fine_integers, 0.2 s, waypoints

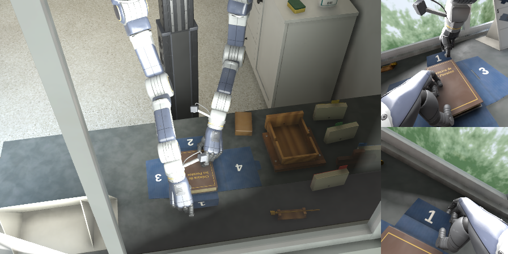R 635 -165 22, -13 23 -96, 97 -15 -17, 19, tips 17 24 107, 17 72 108, 6 44 75, -10 40 66, -21 39 60. L 453 -76 27, -6 -43 -90, -99 15 0, 30, tips 16 -16 107, 16 -78 107, 6 -43 74, -10 -40 66, -21 -39 59. Base. Camera 1387 -357 1285, -65 17 -74, 28 96 -3
63515,-16529,2231,-22058,-18487,-619,1912,1698,2354,10658,1657,7182,10813,600,4350,7467,-1002,4012,6619,-2131,3908,5969,45260,-7648,2749,18143,-21000,4079,2960,1586,-1603,10676,1614,-7791,10721,591,-4336,7413,-1001,-4030,6603,-2099,-3911,5948,0,0,0

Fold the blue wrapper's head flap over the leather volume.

62606,-16195,3356,-21910,-18479,-453,1790,1691,2406,10664,1682,6980,10746,600,4346,7366,-989,4020,6666,-2054,3915,5970,45251,-7590,2295,18142,-21064,4059,3019,1388,-1460,10490,1534,-7730,10723,589,-4337,7425,-1011,-4004,6657,-2032,-3908,5930,-31,-14,1
